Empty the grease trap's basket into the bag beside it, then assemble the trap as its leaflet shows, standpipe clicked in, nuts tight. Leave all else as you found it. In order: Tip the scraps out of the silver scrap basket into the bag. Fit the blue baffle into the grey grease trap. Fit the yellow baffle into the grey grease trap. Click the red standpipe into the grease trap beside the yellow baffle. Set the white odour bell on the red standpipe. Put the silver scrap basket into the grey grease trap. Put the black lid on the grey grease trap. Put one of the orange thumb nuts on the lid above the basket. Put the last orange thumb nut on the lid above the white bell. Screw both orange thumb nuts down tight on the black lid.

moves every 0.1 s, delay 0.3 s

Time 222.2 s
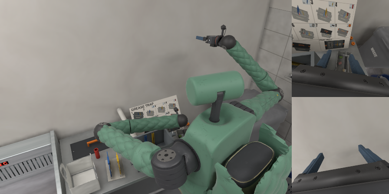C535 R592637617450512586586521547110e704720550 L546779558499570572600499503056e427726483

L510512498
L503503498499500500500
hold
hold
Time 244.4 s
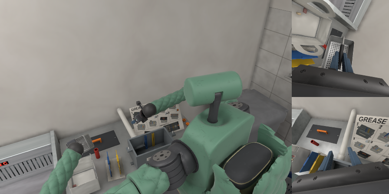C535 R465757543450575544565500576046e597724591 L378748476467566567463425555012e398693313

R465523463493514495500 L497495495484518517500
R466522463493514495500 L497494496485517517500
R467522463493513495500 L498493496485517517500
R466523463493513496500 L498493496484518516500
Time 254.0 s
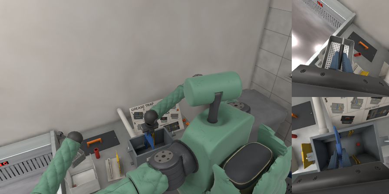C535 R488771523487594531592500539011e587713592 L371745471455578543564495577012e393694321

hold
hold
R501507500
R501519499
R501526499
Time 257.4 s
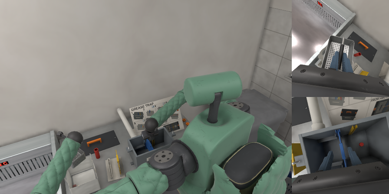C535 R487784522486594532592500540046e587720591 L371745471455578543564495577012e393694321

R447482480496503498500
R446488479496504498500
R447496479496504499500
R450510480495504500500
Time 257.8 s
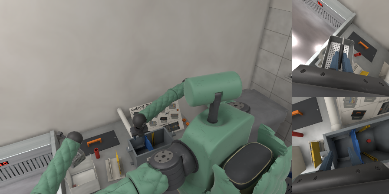C535 R468773516489596528593500536046e569716588 L371745471455578543564495577012e393694321

R454523482495504500500
R464532486496503499500e468519475
R473535489497502499500
R482530493498502500500
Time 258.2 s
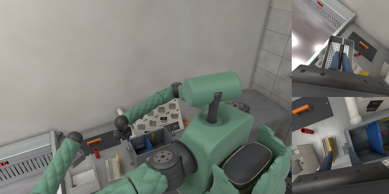C535 R444774508493597521595500530046e547719578 L371745471455578543564495577012e393694321

R489522495
R496511498499501501500
R500503499
hold
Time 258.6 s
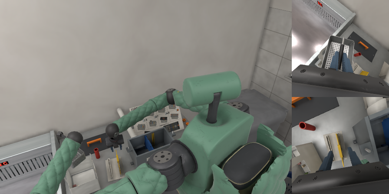C535 R432788504496598517596499527046e537726570 L371745471455578543564495577012e393694321

hold
hold
R502509497
R502519494
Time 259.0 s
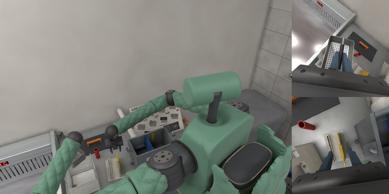C535 R431790503495598517597500526046e536728569 L371745471455578543564495577012e393694321

R502522494
R502519495
R503518495
R503516496
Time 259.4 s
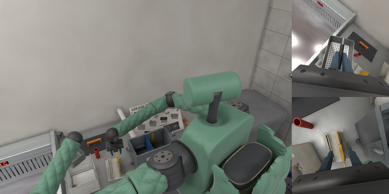C535 R431796502496598517597500526046e536731568 L371745471455578543564495577012e393694321

R503515496
R502513497
R502507498
hold
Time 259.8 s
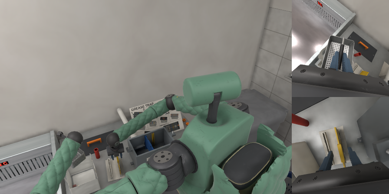C535 R432804500495598517597500526046e536735566 L371745471455578543564495577012e393694321

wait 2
R501498500500500500460
R501498500500500500460
R501499500500500500460
R502499500500500500473
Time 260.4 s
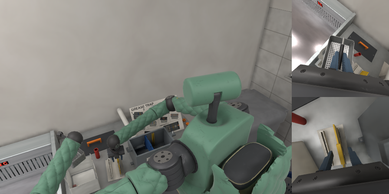C535 R432807499495598517597500526046e536738565 L371745471455578543564495577012e393694321

hold
hold
hold
hold
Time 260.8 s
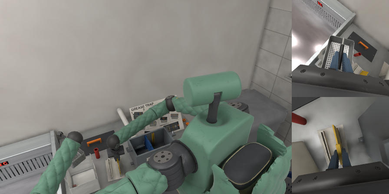C535 R432807499496598517597500526011e536738565 L371745471455578543564495577012e393694321

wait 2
R501485500
R501471500
R504459501
R508452502500499500500
R513446504499498500500e501474511
R516443506499498499500e504472513
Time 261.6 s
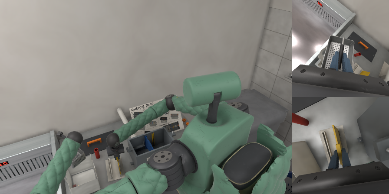C535 R432802499496599517597500526011e536735566 L371745471455578543564495577012e393694321

R519441508499498499500e507472514
R521443509499498499500e509473514
R526447511499497500500
R533451514499497500500
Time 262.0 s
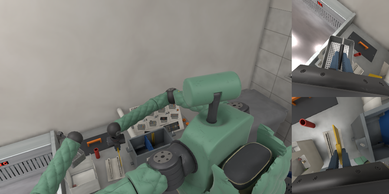C535 R436779501495599516596500528011e538724572 L371745471455578543564495577012e393694321

R542462519499498499500e532476522
R548472522499498499500e538465524
R553484524499498499500e548474525
R556492525499497499500e555491523
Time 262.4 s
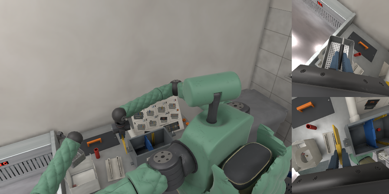C535 R448756506495599514595500532011e547712580 L371745471455578543564495577012e393694321

R557498525499497499500e556501518
R556501525499498499500e559502516
R555508525499498499500e562505513
R551516523499498499500e560509509
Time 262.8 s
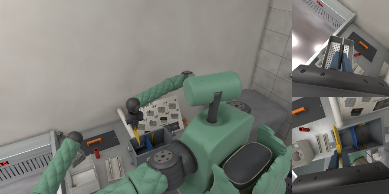C535 R470749515495599513593500536011e569702590 L371745471455578543564495577012e393694321

R541522518
R531527513499499500500
R517527507
R507522502
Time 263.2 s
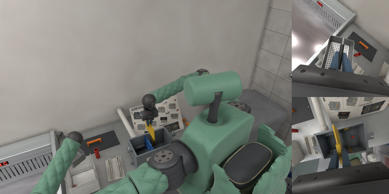C535 R493752525495599511592500539011e597704595 L371745471455578543564495577012e393694321

R502512500
R502503500
hold
hold
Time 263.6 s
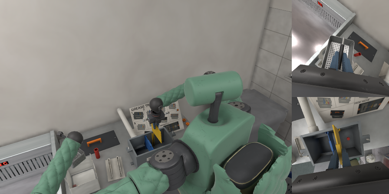C535 R502764529495599510592500540011e608709594 L371745471455578543564495577012e393694321

hold
hold
hold
hold
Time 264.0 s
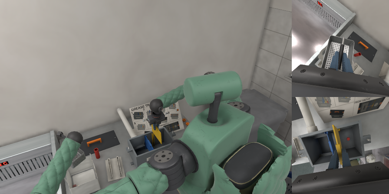C535 R502765529495599510592500540011e609710594 L371745471455578543564495577012e393694321

hold
R501500499
R502502500
R502504500500500499500
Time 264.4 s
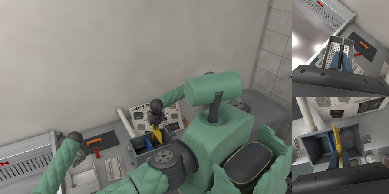C535 R502765529495599510592500540011e609710594 L371745471455578543564495577012e393694321

R501504500
R501504500
R501504501
R501504502
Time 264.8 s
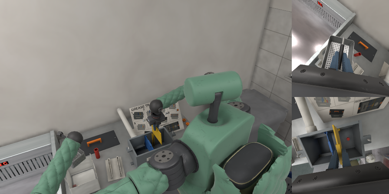C535 R502767529496599510592499540011e609711594 L371745471455578543564495577012e393694321

R501504501
R501504500501500501500
R502504499502500501500
R502504499502500501500
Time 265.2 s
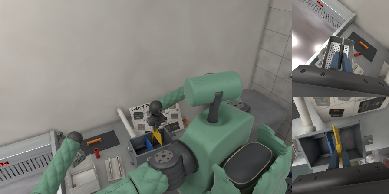C535 R501769529496599510592499540011e609712594 L371745471455578543564495577012e393694321

R502504499502500501500
R502503499502500501500
R502504498502499502500
R502503498502499502500
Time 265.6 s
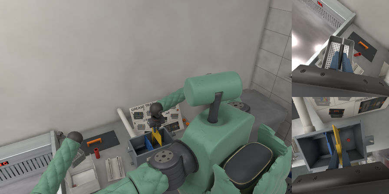C535 R502771529495599513592499540011e608713594 L371745471455578543564495577012e393694321

R502501498
hold
R501499499
hold
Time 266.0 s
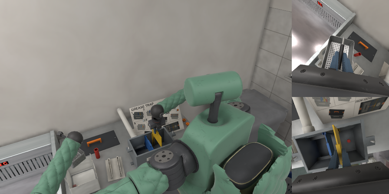C535 R502773528494599516592499540011e608714594 L371745471455578543564495577012e393694321

R501501499
R501511500
R501522500
R501528499
R501528499
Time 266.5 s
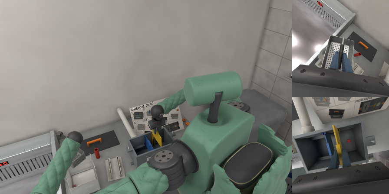C535 R502774528494599516592499540011e608715593 L371745471455578543564495577012e393694321

R501529499e499513497
R500529499500500501500
R500529499
R500530499
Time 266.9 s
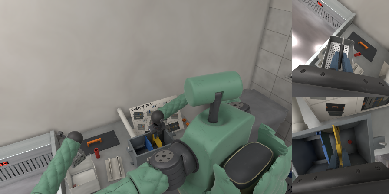C535 R502787528494599516592499540011e608721592 L371745471455578543564495577012e393694321

R500525499
R500520499
R499514499
R500508499
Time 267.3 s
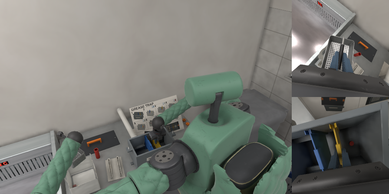C535 R502800528493599516592500540011e609727590 L371745471455578543564495577012e393694321

R499503499
hold
hold
R501499500
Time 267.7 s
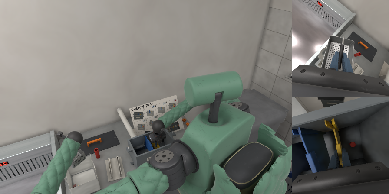C535 R502806528494599516592500540011e609730589 L371745471455578543564495577012e393694321

hold
hold
hold
R502498500
hold
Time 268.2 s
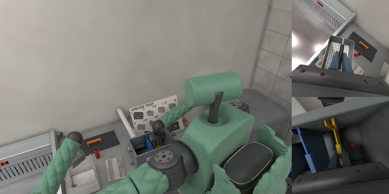C535 R502806528493598516592500540011e609730589 L371745471455578543564495577012e393694321

hold
hold
R501499500500500500519
hold
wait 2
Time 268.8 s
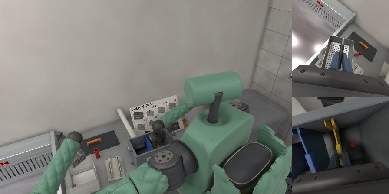C535 R502806528493599516592500540011e610730589 L371745471455578543564495577012e393694321

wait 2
R501482499500500500535
R500465499
R500456499
R500456499
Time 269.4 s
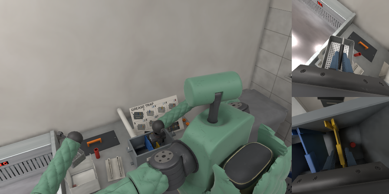C535 R502806529493599516592500540030e610730589 L371745471455578543564495577012e393694321

R491458500
R480465500500499500500
R460478499500498500500
R444492499500498500500
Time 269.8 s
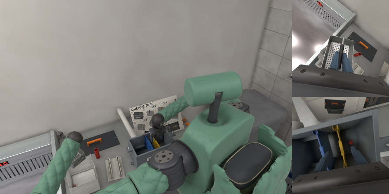C535 R502789528493599516592500540065e609723592 L371745471455578543564495577012e393694321

R437499497500497500500e440500491
R438499498501497500500
R439498498501498501500
R439499498500498501500
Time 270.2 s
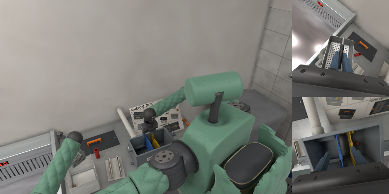C535 R485780528493599515591500542065e593719592 L371745471455578543564495577012e393694321

R440499498500497501500
R437499498500497501500
R438500498500497501500
R436502499500497501500
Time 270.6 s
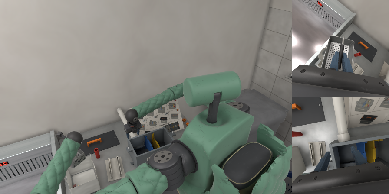C535 R457780528493599516589499545065e569718587 L371745471455578543564495577012e393694321

R437506499500497501500
R439510499501497501500e450502467
R440515498501497502500e449504463
R443517499
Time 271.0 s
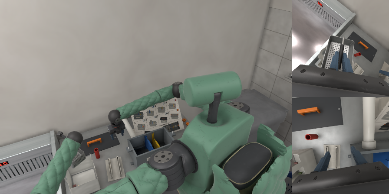C535 R429780528493599515587499550065e546718578 L371745471455578543564495577012e393694321

R448520499500498501500
R455519499500497501500
R466516500
R477512500501499502500
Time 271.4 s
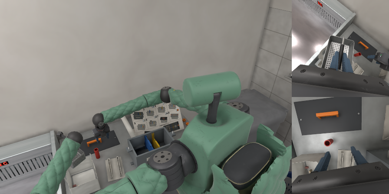C535 R402787528492599515585499553065e526720564 L371745471455578543564495577012e393694321

R489506501
hold
hold
hold
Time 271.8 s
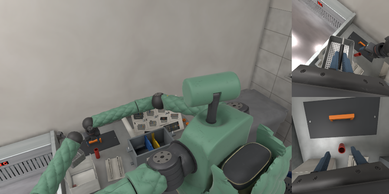C535 R385794528491599514584500555065e514723552 L371745471455578543564495577012e393694321

hold
R501499500
hold
hold
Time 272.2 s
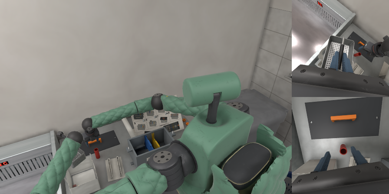C535 R385795528490598515583500555065e513723552 L371745471455578543564495577012e393694321

hold
hold
hold
hold
hold
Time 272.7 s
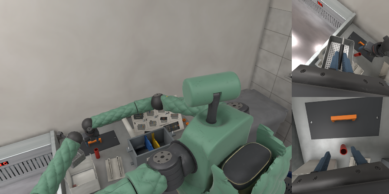C535 R384795528490598515583500555065e513723552 L371745471455578543564495577012e393694321

R506508498
R509518497
R509522498500499499500
R508520497e495512489
R506519496e495510489
R504516497
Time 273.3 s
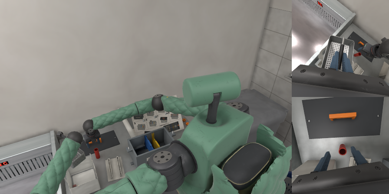C535 R386799528490598515583500555065e514725552 L371745471455578543564495577012e393694321

R504514497
R504513497
R503507498
hold
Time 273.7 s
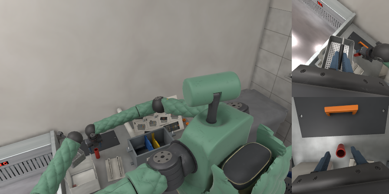C535 R388808527491599515583499556065e515729551 L371745471455578543564495577012e393694321

R502498500
hold
R502498500500500501460
R501498500500500501460
R501498500500500500460
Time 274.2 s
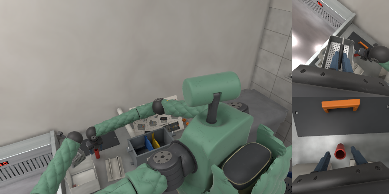C535 R388812526491599515583499556065e515732550 L371745471455578543564495577012e393694321

R501498499500500500460
R502498500500500500469
R502498500
hold
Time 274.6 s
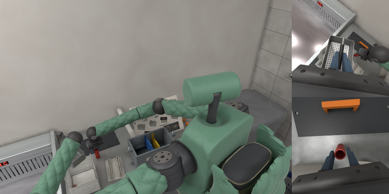C535 R388812526491598514583500556030e515732550 L371745471455578543564495577012e393694321

hold
R504482500500501500500
R510466500500504500500
R525457502500511500500
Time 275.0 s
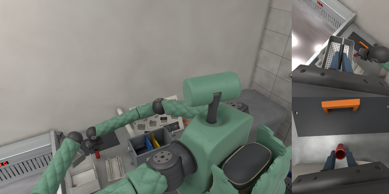C535 R388812526491599514583500556030e515732550 L371745471455578543564495577012e393694321

R541456503500517500500e519485525
R550456506500521500500e525486528
R552458505500522499500e525489525
R553458505500523499500e526490524
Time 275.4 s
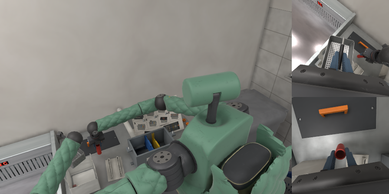C535 R396798526492598516589500546030e519727556 L371745471455578543564495577012e393694321

R551459504499523499500
R551459504499523499500
R553460504500523499500
R556461505500524499500e530485521
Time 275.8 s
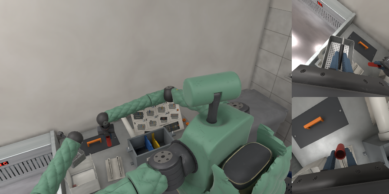C535 R418780528497598518599500514030e534721570 L371745471455578543564495577012e393694321

R557466505500524499500e530473522
R561471505500525499500e534461524
R563479505500524499500e537471521
R565485505500524499500e542480519
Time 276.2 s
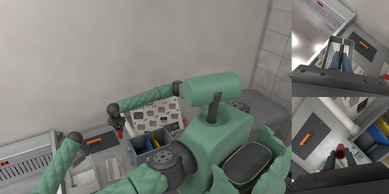C535 R441764529503599517598500479030e549716580 L371745471455578543564495577012e393694321

R566492505499524499500e546479518
R567498505499524499500e548488515
R565503505500523499500e551502513
R566506505500523499500e554509510
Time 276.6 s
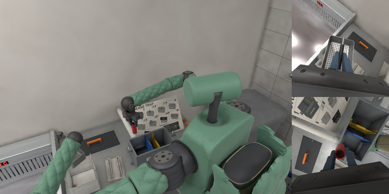C535 R468756531509598515584501446030e568702589 L371745471455578543564495577012e393694321

R566508505500523500500e557510507
R562512504500521500500e555510504
R555518504499519499500e550512501
R535527502499512499500e531515499
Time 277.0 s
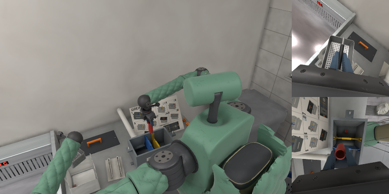C535 R496758532513599511561500420030e592700595 L371745471455578543564495577012e393694321

R516535501500506499500
R504539500
R501538500
R502537500
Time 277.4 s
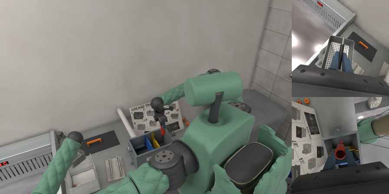C535 R515768533516599507541500409030e614705595 L371745471455578543564495577012e393694321

R502537500
R503536499500500501500e496517496
R503536499
R501532500
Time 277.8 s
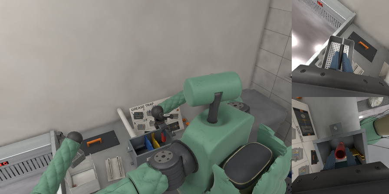C535 R515785534517598507540499408030e615714593 L371745471455578543564495577012e393694321

R501525500
R501514500
hold
hold
